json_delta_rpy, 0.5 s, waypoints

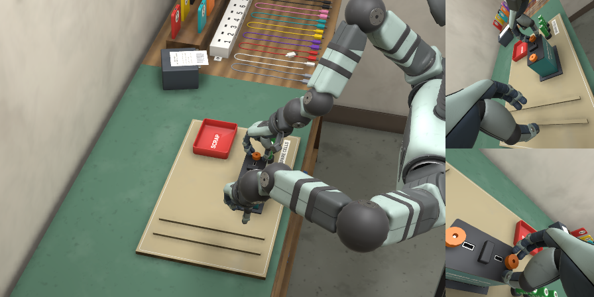R 478 -47 965, 0 0 -100, 91 -41 0, 28, tips 12 19 104, 20 60 105, 6 59 105, -8 34 56. L 470 199 1000, 0 0 -100, -58 82 0, 34, tips 13 -16 104, 20 -62 105, 5 -62 105, -8 -34 55. Base. Camera 265 1357 2236, 16 -73 -66, -97 -23 2

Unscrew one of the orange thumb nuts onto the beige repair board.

{"right": {"position": {"x": -0.5, "y": -0.2, "z": -1.3}, "rotation": {"roll": 0.3, "pitch": -0.1, "yaw": -29.3}, "grip": 0.36, "thumb": {"thumb_x": -0.2, "thumb_y": -0.2, "thumb_z": 0.2}, "index": {"index_x": 0.0, "index_y": 0.1, "index_z": 0.0}, "middle": {"middle_x": -0.2, "middle_y": -0.3, "middle_z": 0.7}, "ring": {"ring_x": 0.0, "ring_y": 0.0, "ring_z": 0.1}}, "left": {"position": {"x": 0.5, "y": -1.3, "z": -0.1}, "grip": 0.41, "thumb": {"thumb_x": 0.1, "thumb_y": 0.7, "thumb_z": 0.2}, "index": {"index_x": 0.0, "index_y": -0.4, "index_z": 0.4}, "middle": {"middle_x": 0.0, "middle_y": -0.2, "middle_z": 0.1}, "ring": {"ring_x": -0.8, "ring_y": 0.0, "ring_z": 0.1}}, "base": {"forward": 0.2, "left": 0.2, "turn_left": 0.0}}
